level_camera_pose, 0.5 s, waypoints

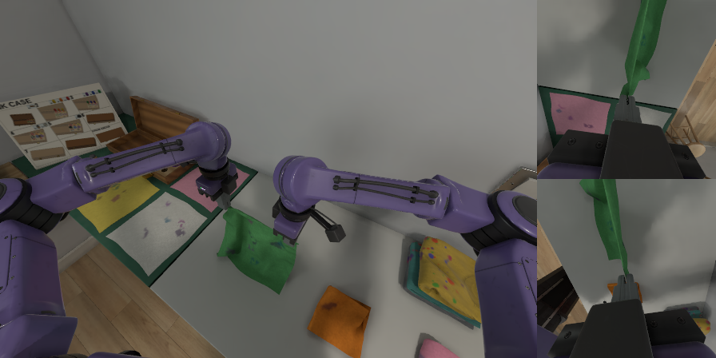R 54 451 234, 0 100 -1, 52 1 85, 2. L -125 450 342, 0 100 -1, -52 -1 -85, 2. Base. Head 6 46. Camera 1455, 0 72 70, 100 0 0
R513613308500600499552501585002 L469613336500600499448499415002 B500500500 E500500

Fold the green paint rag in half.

R517616315500600500552500585000 L473616342500600500448500415000
